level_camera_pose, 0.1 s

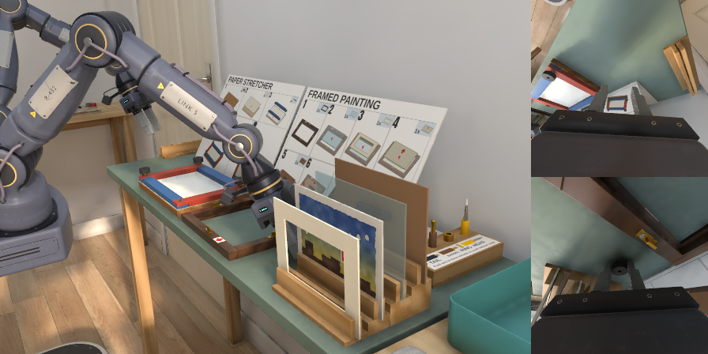R 43 421 869, 43 89 -14, 32 0 95, 29. L -359 317 1518, 43 90 -12, 24 1 97, 42. Base. Camera 440, -2 31 95, 100 5 0
R511605467543589486532500595029 L410579629543590488524501597042 B500500500

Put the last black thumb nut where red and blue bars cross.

R510602467543589486532500595000
